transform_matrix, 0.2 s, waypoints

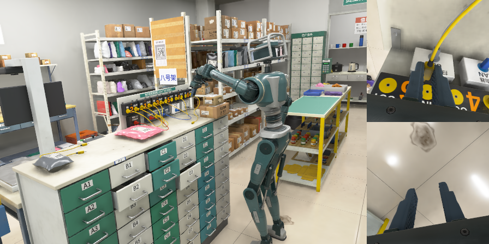R 93 -379 584, -1 -1 -100, 44 90 -1, 34. L 621 96 1188, 39 3 -92, -4 100 1, 13. Base. Camera -743 1847 1515, 63 -74 -24, -77 -63 -6
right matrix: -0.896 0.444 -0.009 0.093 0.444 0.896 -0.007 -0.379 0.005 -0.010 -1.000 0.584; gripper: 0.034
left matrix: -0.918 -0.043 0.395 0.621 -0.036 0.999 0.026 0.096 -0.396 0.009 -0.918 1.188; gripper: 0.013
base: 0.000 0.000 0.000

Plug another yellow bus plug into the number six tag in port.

right matrix: -0.896 0.444 -0.009 0.093 0.444 0.896 -0.007 -0.378 0.005 -0.010 -1.000 0.584
left matrix: -0.919 -0.037 0.394 0.631 -0.032 0.999 0.020 0.104 -0.394 0.005 -0.919 1.190; gripper: 0.000
